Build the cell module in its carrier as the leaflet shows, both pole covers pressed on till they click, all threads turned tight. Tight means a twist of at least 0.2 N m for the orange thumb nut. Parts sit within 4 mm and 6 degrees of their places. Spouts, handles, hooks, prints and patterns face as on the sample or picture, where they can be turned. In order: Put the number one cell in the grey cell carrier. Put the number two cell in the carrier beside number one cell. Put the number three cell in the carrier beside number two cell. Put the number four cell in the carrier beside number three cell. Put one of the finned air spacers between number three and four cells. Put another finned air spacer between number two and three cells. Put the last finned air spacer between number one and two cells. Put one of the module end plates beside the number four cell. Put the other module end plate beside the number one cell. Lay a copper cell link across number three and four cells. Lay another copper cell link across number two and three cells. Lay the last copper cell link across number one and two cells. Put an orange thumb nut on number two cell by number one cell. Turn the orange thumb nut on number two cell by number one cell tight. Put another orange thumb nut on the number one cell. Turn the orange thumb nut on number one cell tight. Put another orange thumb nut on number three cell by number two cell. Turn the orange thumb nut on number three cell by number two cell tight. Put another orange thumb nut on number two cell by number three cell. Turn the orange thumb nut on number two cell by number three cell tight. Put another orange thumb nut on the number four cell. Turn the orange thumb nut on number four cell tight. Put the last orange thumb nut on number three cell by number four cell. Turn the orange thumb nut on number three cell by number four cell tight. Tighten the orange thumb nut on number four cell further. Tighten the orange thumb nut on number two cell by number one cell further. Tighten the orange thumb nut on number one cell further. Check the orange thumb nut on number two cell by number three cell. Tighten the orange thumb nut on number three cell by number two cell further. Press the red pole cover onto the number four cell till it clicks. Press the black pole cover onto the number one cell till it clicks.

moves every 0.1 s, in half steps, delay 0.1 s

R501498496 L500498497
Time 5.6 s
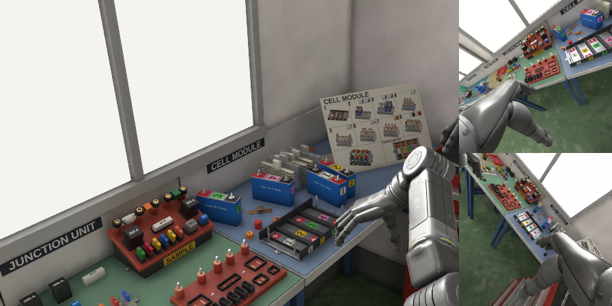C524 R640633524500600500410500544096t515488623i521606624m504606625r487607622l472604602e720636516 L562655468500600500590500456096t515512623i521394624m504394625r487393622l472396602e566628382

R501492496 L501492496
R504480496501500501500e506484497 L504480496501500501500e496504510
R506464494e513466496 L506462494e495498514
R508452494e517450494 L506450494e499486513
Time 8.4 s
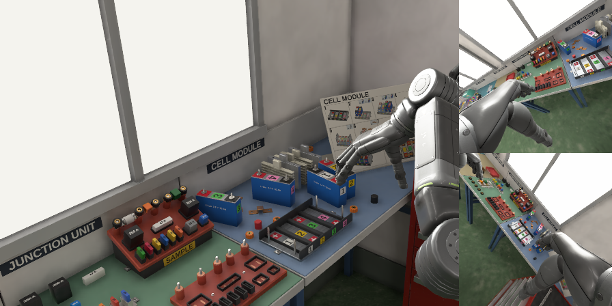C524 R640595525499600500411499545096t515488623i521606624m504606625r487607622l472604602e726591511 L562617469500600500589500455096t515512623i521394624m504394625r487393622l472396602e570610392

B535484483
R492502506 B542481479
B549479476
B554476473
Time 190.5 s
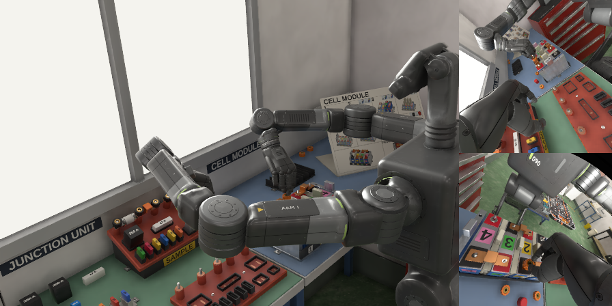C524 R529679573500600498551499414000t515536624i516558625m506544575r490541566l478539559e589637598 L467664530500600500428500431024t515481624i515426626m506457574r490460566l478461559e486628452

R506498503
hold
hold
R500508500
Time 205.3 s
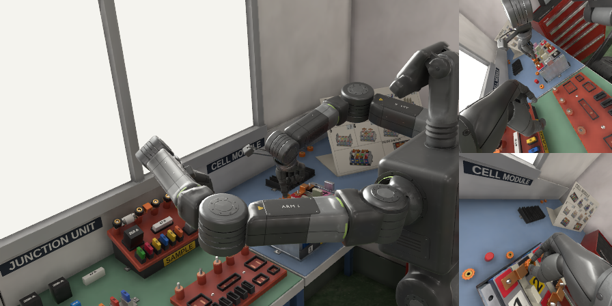C524 R529680574499600500541501591001t515535624i516558626m506544575r490541566l478539559e585620591 L467663530500600500428500431024t515481624i515426626m506457574r490460566l478461559e486626452

R504494498499518499500
R507494501500460500500i499504501e512494516
R506492500500416500500i500498499
R503494500499394501500i501494498
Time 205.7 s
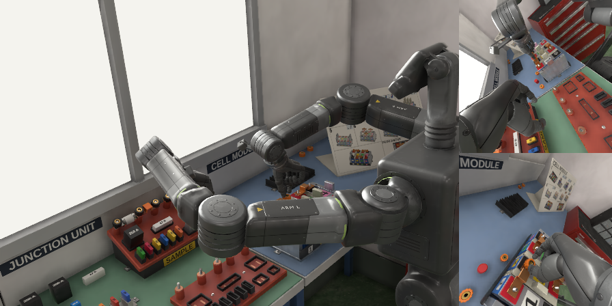C524 R529680574500600500558500581005t515535624i515565627m506544575r490541566l478539559e583619588 L467664531500600500428500431024t515481624i515426626m506457574r490460566l478461559e486627452

R503494500499390501500e549466544
R503498500500390500500
R503498500500390500500i500499500
R503500500500390500500
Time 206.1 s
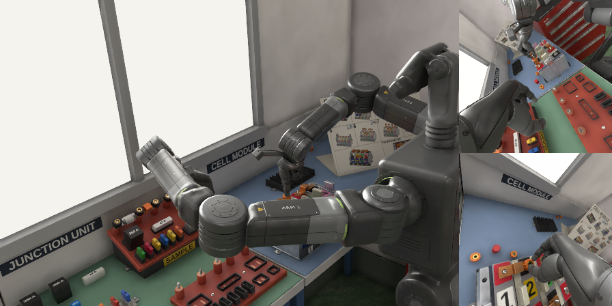C524 R529679574500600500487500599002t515535624i516559625m506544575r490541566l478539559e592613598 L467664530500600500428500431024t515481624i515426626m506457574r490460566l478461559e486627452

R504498501499392501500
R504498501499390501500
R503498500499392501500
R503498500499396501500e572518540
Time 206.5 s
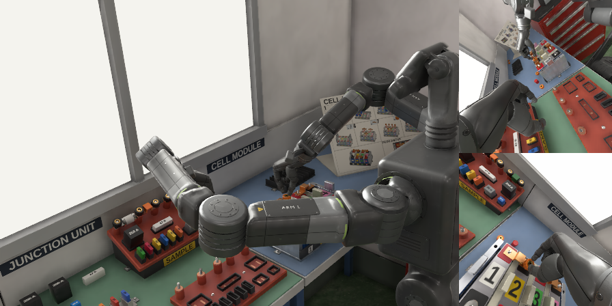C524 R529679574501600500422501563001t515535624i516559625m506544575r490541566l478539559e608615610 L467664530500600500428500431024t515481624i515426626m506457574r490460566l478461559e486627452

R503498500499398501500
R501498501499406501500
R501498501499414501500
R500498503500418500500
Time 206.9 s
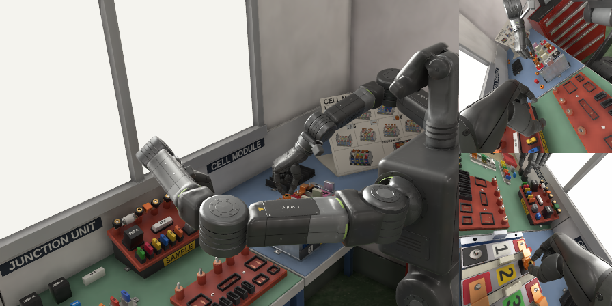C524 R529679574501600500400501498001t515535624i516559625m506544575r490541566l478539559e620619616 L467664530500600500428500431024t515481624i515426626m506457574r490460566l478461559e486628452

R501498501500418500500
R501498501500418500500e485562502
R503500500500414500500
R503500500500404500500
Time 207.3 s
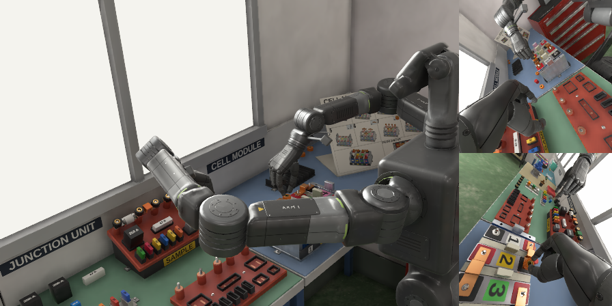C524 R529679574501600500417501445001t515535624i516559625m506544575r490541566l478539559e620628618 L467664530500600500428500431024t515481624i515426626m506457574r490460566l478461559e486628452

R503498500499396501500
R501498499499392501500e419524459
R501498499500388500500
R503498500501388501500
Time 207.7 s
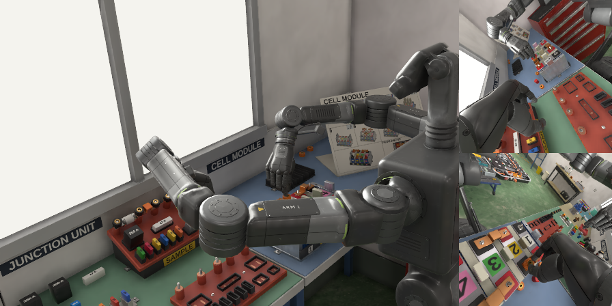C524 R529679574500600500470500404001t515535624i516559625m506544575r490541566l478539559e608637613 L467664530500600500428500431024t515481624i515426626m506457574r490460566l478461559e486628452

R504498498500388500500e407490427
R506498500501390501500
R503496500503410500500e433468431
R504498501503448500500
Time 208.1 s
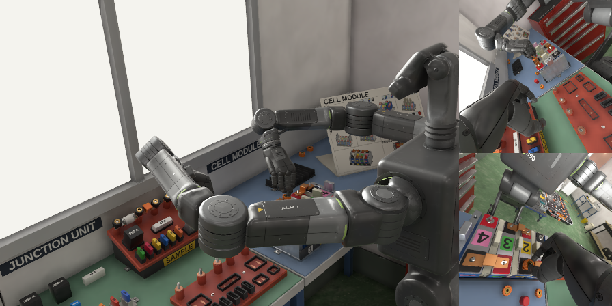C524 R529679574500600499545499411001t515535624i516559625m506544575r490541566l478539559e590636600 L467664530500600500428500431024t515481624i515426626m506457574r490460566l478461559e486628452

hold
R504500504
hold
hold
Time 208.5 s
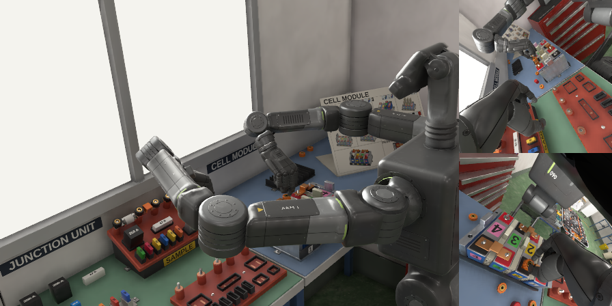C524 R529679574500600500564500423001t515535624i516559625m506544575r490541566l478539559e586633595 L467664530500600500428500431024t515481624i515426626m506457574r490460566l478461559e486627452

R501508499
R503516497500508500500
R504516498500546500500e529510531
R503512503501588501500e560510562
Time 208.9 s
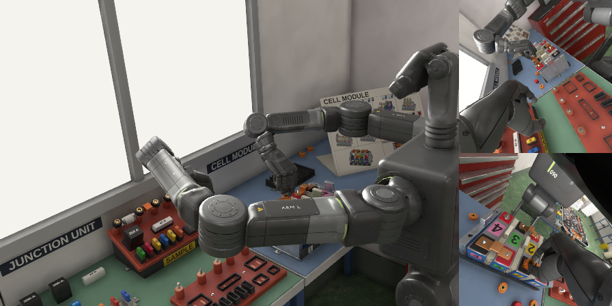C524 R529680574500600500563500422001t515535624i516558625m506544575r490541566l478539559e586634595 L467664530500600500428500431024t515481624i515426626m506457574r490460566l478461559e486627452

R502512507501614501500e588508579
R500512506500620500500i499503501e599506576
R502512504500622500500e598496567
R502512504500622500500i499503501e598484556
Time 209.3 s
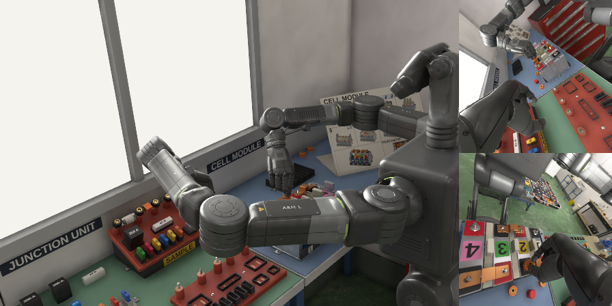C524 R529680573500600500501500400001t515535624i516557625m506544575r490541566l478539559e601634608 L467664530500600500428500431024t515481624i515426626m506457574r490460566l478461559e486627452

R503512503500614500500e584470541
R503510503500606500500i499504502e565440524
R503510503500592500500e541426508
R504510504500580500500i499505502
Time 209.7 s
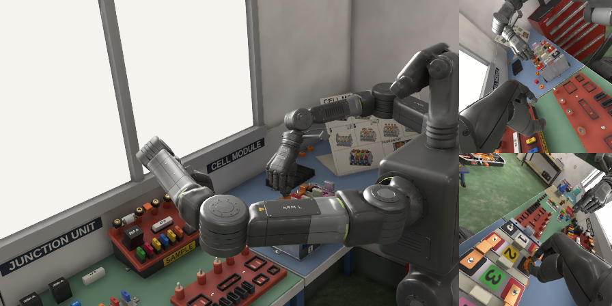C524 R529680573501600500430500429000t515535624i516556625m506544575r490541566l478539559e617627617 L467664530500600500428500431024t515481624i515426626m506457574r490460566l478461559e486628452

R506512503500574500500i499506501
R506512503500572500500
R506512503501574499500i499507501e486470485
R504512501500574497500i499507502e481512497
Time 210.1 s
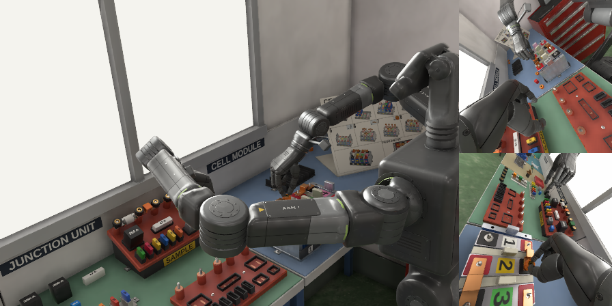C524 R529680573500600499403500474000t515535624i516556625m506544575r490541566l478539559e620612615 L467664530500600500428500431024t515481624i515426626m506457574r490460566l478461559e486628452

R503512503500578497500e475544504
R504512504501592499500i499507502e456538492
R504512501501610499500i498508502e431518472
R504512501500620497500e411500452
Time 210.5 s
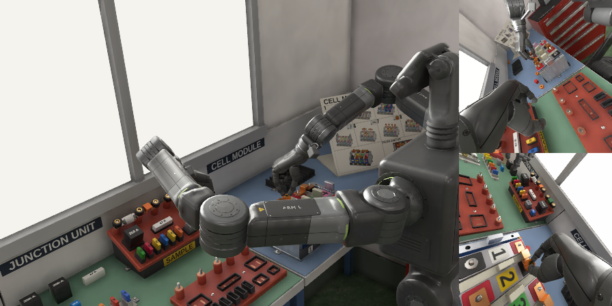C524 R529680574500600499404500528001t515535624i516557625m506544575r490541566l478539559e616616614 L467664530500600500428500431024t515481624i515426626m506457574r490460566l478461559e486628452

R504512501500620497500e406500443
R504512501500622497500e409494434
R506512503500622497500i498508502e414502431
R506512503500620497500e420514431
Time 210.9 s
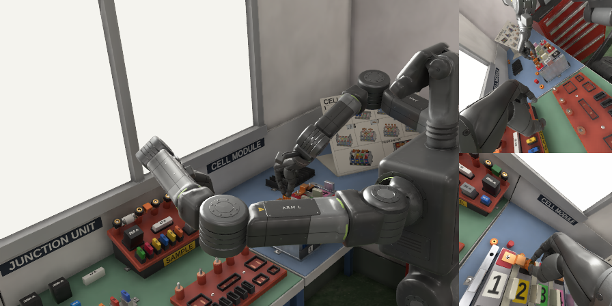C524 R529680574499600499455500589001t515535624i516557625m506544575r490541566l478539559e599615604 L467664530500600500428500431024t515481624i515426626m506457574r490460566l478461559e486627452

R506512503500622497500e427544440
R506512500500622497500i498509501e438554447
R506510500499616499500e452536452
R506502500499580499500e470506462
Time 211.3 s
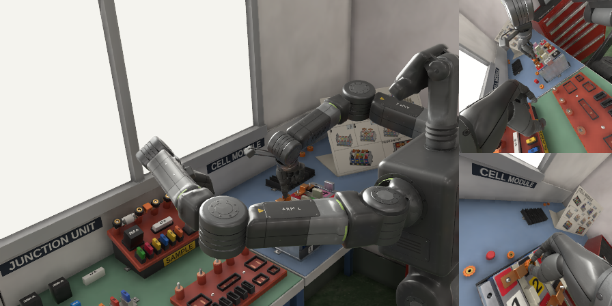C524 R529680574499600500535500594001t515535624i516558626m506544575r490541566l478539559e585620592 L467664530500600500428500431024t515481624i515426626m506457574r490460566l478461559e486628452

R506494500499530499500
R506492500500466500500i499503501
R506492500499418501500i500496499e529486534
R504494498499390501500i501494499e542474543
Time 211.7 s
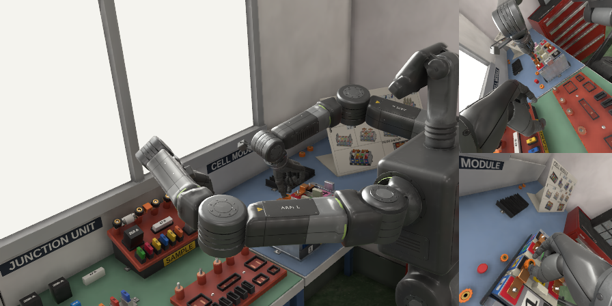C524 R529680574500600500558500582005t515535624i515565627m506544575r490541566l478539559e583619588 L467664530500600499428500431024t515481624i515426626m506457574r490460566l478461559e486627452

R503496500499384501500i501495499
R503496500500382500500
R503500500500382500500
R503498500500382500500i500499500
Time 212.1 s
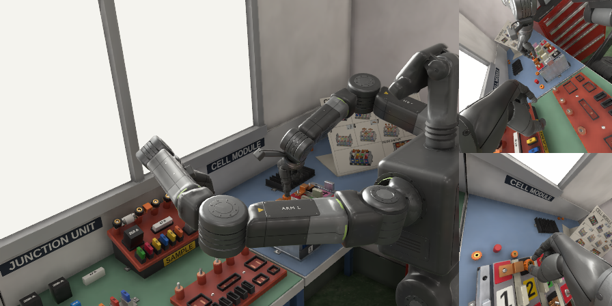C524 R529680574500600499483501599002t515535624i516559626m506544575r490541566l478539559e593615599 L467664530500600500428500431024t515481624i515426626m506457574r490460566l478461559e486628452

R503498500499382501500
R503498500499384501500e589514559
R504498501499386501500
R501498501500394500500e564502531
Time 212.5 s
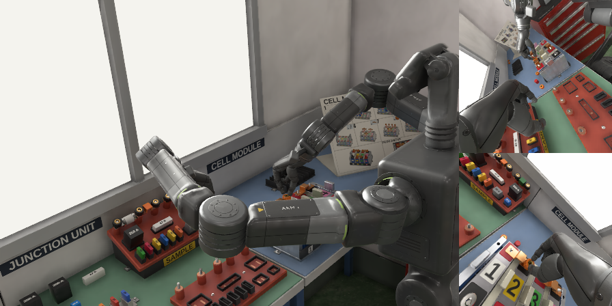C524 R529680574501600499417501555001t515535624i516558626m506544575r490541566l478539559e610616611 L467664530500600500428500431024t515481624i515426626m506457574r490460566l478461559e486628452

R501498501499408501500e546482515
R500496500499418501500
R501500501497422500500
R500498503497422500500
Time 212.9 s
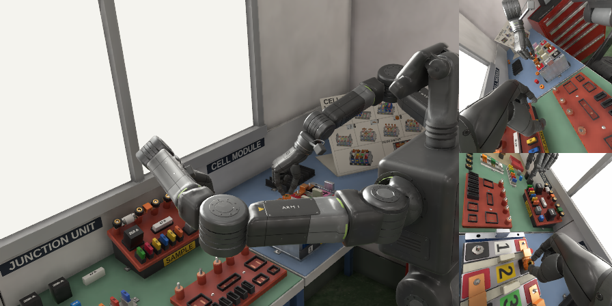C524 R529680574501600501400501491001t515535624i516558626m506544575r490541566l478539559e620615616 L467664530500600500428500431024t515481624i515426626m506457574r490460566l478461559e486628452

R502498504499420501500
R504498501500416500500
R503498500500410500500e461558492
R501500499500400500500
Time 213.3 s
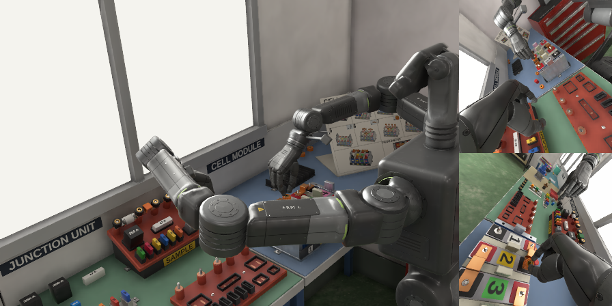C524 R529679574501600500420501440001t515535624i516558626m506544575r490541566l478539559e619626617 L467664530500600500428500431024t515481624i515426626m506457574r490460566l478461559e486628452

R501500499499390501500e423538466
R503500497499384501500
R503496500500382503500
R504498498501382501500e401500427
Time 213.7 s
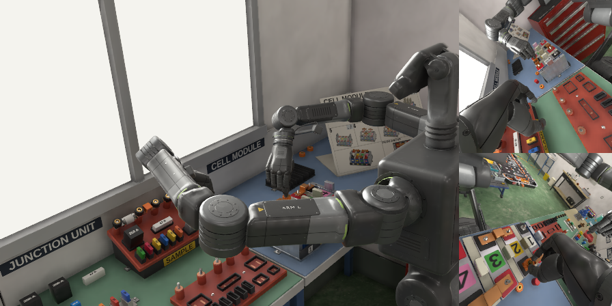C524 R529680574501600500480500402001t515535624i516558626m506544575r490541566l478539559e606634612 L467664530500600500428500431024t515481624i515426626m506457574r490460566l478461559e486628452

R503498500501380501500
R503498500503404500500
R504498501501448499500
hold
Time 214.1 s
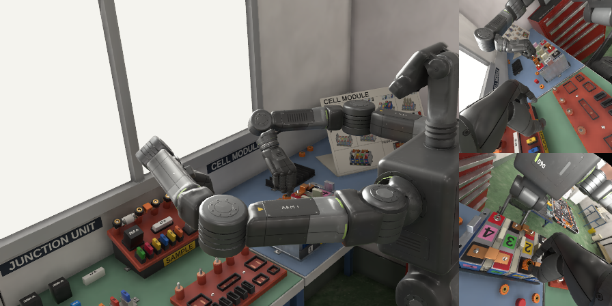C524 R529680573500600499554499416001t515535624i516558626m506544575r490541566l478539559e588635598 L467664530500600500428500431024t515481624i515426626m506457574r490460566l478461559e486627452

hold
hold
hold
hold
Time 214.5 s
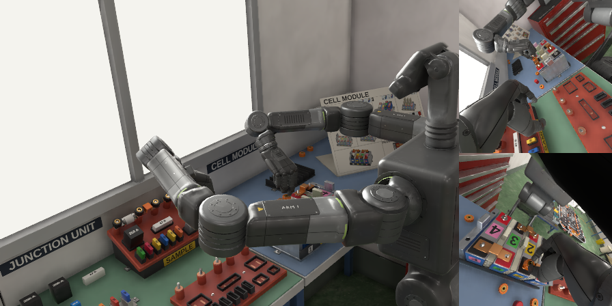C524 R529679574500600500560499420001t515535624i516558626m506544575r490541566l478539559e587634596 L467664531500600499428500431024t515481624i515426626m506457574r490460566l478461559e486627452

R501500499501500501500
R501500499
hold
hold
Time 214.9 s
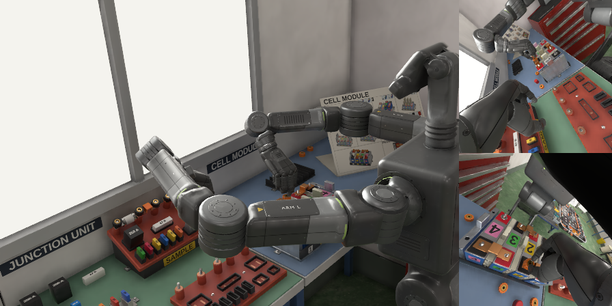C524 R529680574500600500560500420001t515535624i516558626m506544575r490541566l478539559e587634596 L467664530500600500428500431024t515481624i515426626m506457574r490460566l478461559e486627452

R503506500
R503514500500508500500
R503514500500546500500e531508531
R503514503500588500500e563508562
R503512506500614500500e591508579
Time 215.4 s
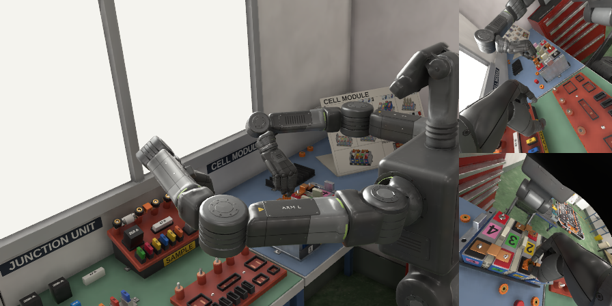C524 R529680573500600500551500414000t515535624i516556625m506544575r490541566l478539559e589635598 L467664530500600500428500431024t515481624i515426626m506457574r490460566l478461559e486627452

R503512506500622500500i499503501e599506576
R502512504501622501500i499504501e603496565
R502512504501620501500e593482552
R503512503500608500500e574462534
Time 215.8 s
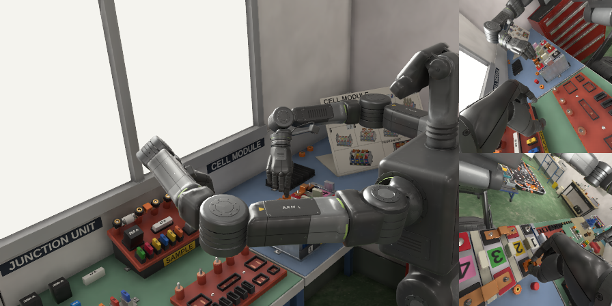C524 R529680573500600500473500404001t515535624i516557625m506544575r490541566l478539559e607634612 L467664530500600500428500431024t515481624i515426626m506457574r490460566l478461559e486627452

R503512503500598500500i499504501e558440520
R503512503500590500500e536428505
R504510501500582500500i499505502
R506510503500576500500i498506502
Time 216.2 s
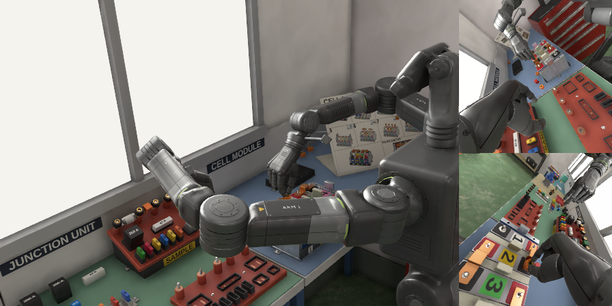C524 R529680573500600500418500443000t515535624i516556625m506544575r490541566l478539559e619623617 L467664530500600500428500431024t515481624i515426626m506457574r490460566l478461559e486628452

R506510503501574499500e496450486
R506512503500578497500i498507502e485492492
R504512501500584497500e473538500
R503512503501590499500i498507502e460554496 Le500500500
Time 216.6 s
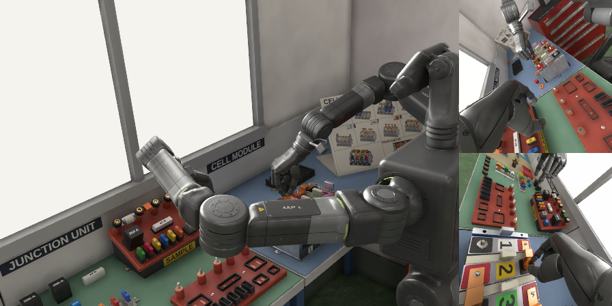C524 R529680573500600500400500491001t515535624i516557625m506544575r490541566l478539559e620614615 L467664530500600500428500431024t515481624i515426626m506457574r490460566l478461559e486627452

R503512503501604499500
R503512503501616499500i498508501
R504512501500620497500e407496445
R504512501500622497500e405494436
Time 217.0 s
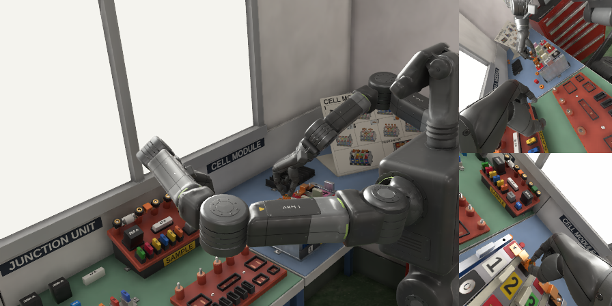C524 R529680573499600500417500556001t515535624i516557626m506544575r490541566l478539559e609619612 L467664530500600500428500431024t515481624i515426626m506457574r490460566l478461559e486627452

R506512503500622497500e410496430 Le499498501
R507512504501622499500i498508502e417500428
R507510504500622497500
R510510501500622497500i498509502
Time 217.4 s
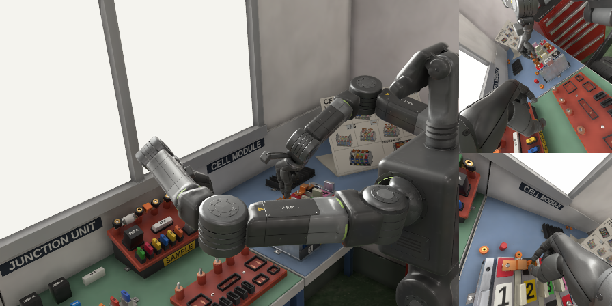C524 R528680573498600500485500599001t515535624i516557625m506544575r490541566l478539559e592618599 L467664530500600499428500431024t515481624i515426626m506457574r490460566l478461559e486627452

R508512500498620496500e445530442
R508512497498608496500e459508447
R507508498499568499500i499505501e477494466
Ri499505501e491498486
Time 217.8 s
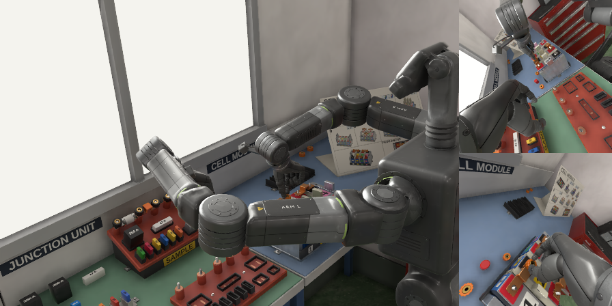C524 R529681574499600500561500579002t514535624i516560626m506544575r490541566l478539559e582621588 L467664530500600499428500431024t515481624i515426626m506457574r490460566l478461559e486627452

Rt502500500
R505508497i499504501
Rt501498500i498506501 Lt500499500i500501500
R507492498t501492500i498513500 L509488508500494500500
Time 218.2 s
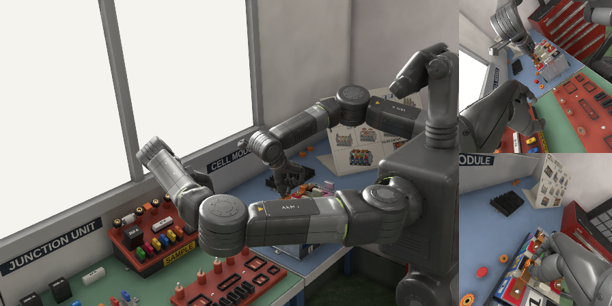C524 R529681574499600500570500572002t515535624i516560626m506544575r490541566l478539559e581620587 L467664530500600500428500431024t515481624i515426626m506457574r490460566l478461559e486627452

R510468501t501485500i498519500e506472497 L519478520500486500500
R529446518t500487500i499514499e525450514 L534484536500476500500
R553438540t499494500i500501500e546438533 L545506546500468500500
R574444556500500500500t499500500i501495500e565432545 L549526553501464501500
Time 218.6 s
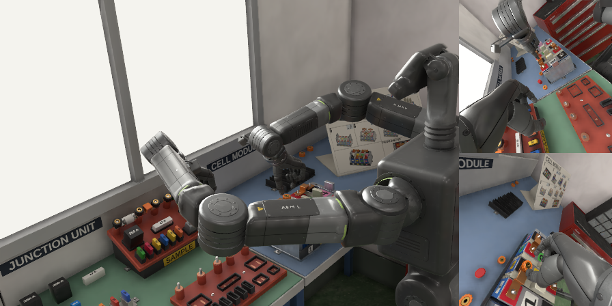C524 R531676575500600500569500572023t516522624i514577626m506544575r490541566l478539559e583615588 L470662534500600499434500425023t515480624i515427626m506457574r490460566l478461559e486626452

R581456562e574422537 L551540554500464500500
R585462563e579414526 L550546555500464500500
R585468563e584412514 L548550554500462500500
R587474565i500499500e584432517 L548554554501462501500
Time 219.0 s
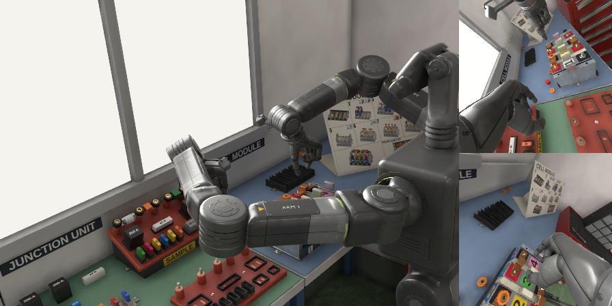C524 R546666587499600500569501572021t515522624i515573626m506544574r490541566l478539559e599599596 L480669545500600499455499411023t515480624i515427626m506457574r490460566l478461559e486627451

R587476565e584446517 L549558553501462501500
R588480566e587458519 L550562555501462501500
R587482568e589472524 L550568555500462500500
R587486568 L547572553500464500500
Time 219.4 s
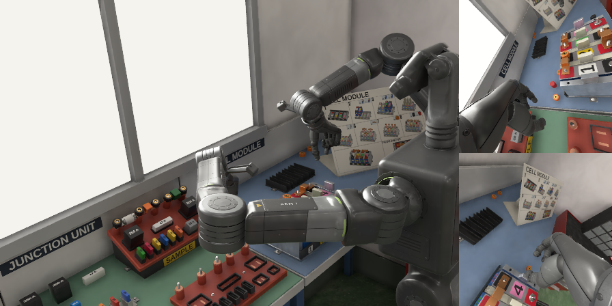C524 R563662600499600500569501572021t515522624i515572626m506544574r490541566l478539559e617587599 L489681556500600499480499402023t515480624i515427626m506457574r490460566l478461559e485628456

R587488568 L547578550501466501500
R590492568 L537574539503472500500
R590494565 L527562527503480500500
R588498563 L512538514500488500500
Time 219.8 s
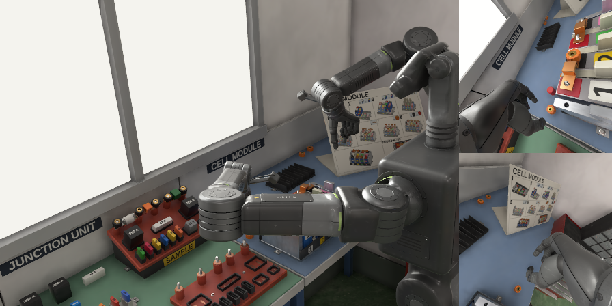C524 R580660614499600499569501572021t515522624i515572626m506544574r490541566l478539559e636587606 L498696566500600499502499400023t515480624i515427626m506457574r490460566l478461559e485630467

R585504563 L504516504
R572516554
R553526540 L500498497501500501500
R529522521
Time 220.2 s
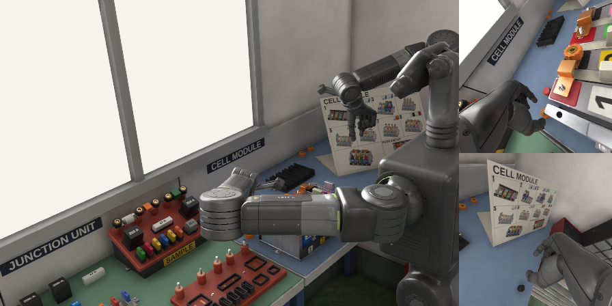C524 R597661627499600499569501572021t515522624i515572626m506544574r490541566l478539559e655592610 L499702568500600499507499400023t515480624i515427626m506457574r490460566l478461559e485632470

hold
R501498499
hold
L501498499
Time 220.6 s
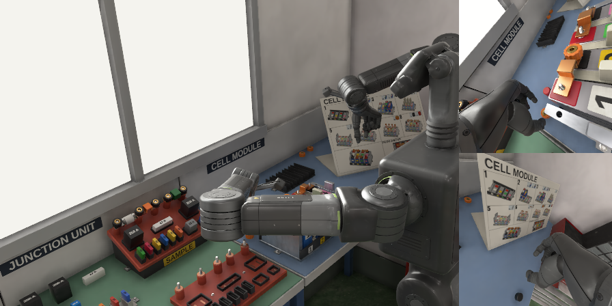C524 R601664630500600500569501572021t515522624i515572626m506544574r490541566l478539559e658594611 L499702568500600500507500400023t515480624i515427626m506457574r490460566l478461559e485633469

hold
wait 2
L499500499
hold
L500498497
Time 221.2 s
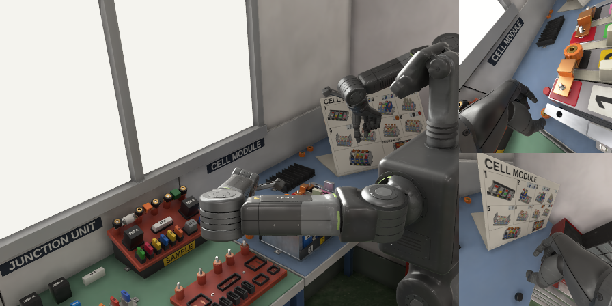C524 R601664630500600500570500572021t515522624i515572626m506544574r490541566l478539559e658594611 L499702568500600500507500400023t515480624i515427626m506457574r490460566l478461559e485633469

hold
hold
L501516499
L501536496
L501546496
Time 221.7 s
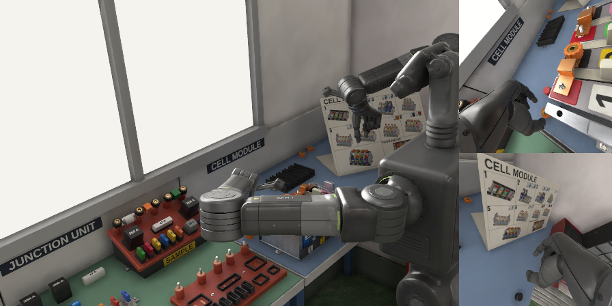C524 R601664629500600500570500572021t515522624i515572626m506544574r490541566l478539559e658594611 L499703568500600500507500400023t515480624i515427626m506457574r490460566l478461559e485633469

L501538499
L501520499
L501506499
hold
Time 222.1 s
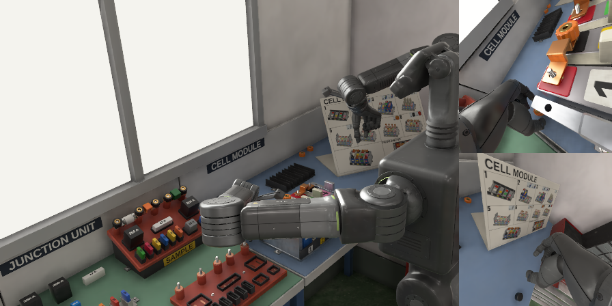C524 R601664630500600500570500572021t515522624i515572626m506544574r490541566l478539559e658594611 L499711568500600500507500400023t515480624i515427626m506457574r490460566l478461559e485637470

L501498499
hold
Lt500495500i500506500
Lt500489500i501512500
Lt500488500i501512500
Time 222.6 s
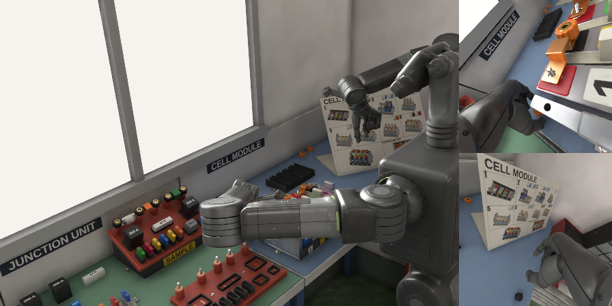C524 R601664629500600500570500572021t515522624i515572626m506544574r490541566l478539559e658594611 L499711568500600500507500400019t515477624i515430626m506457574r490460566l478461559e485637470

Lt500496500i500506500
Li500504499
Lt501493498i501509497m500500499r500500498l501500499
Lt501487496i502513495m500500497r500500497l501500497
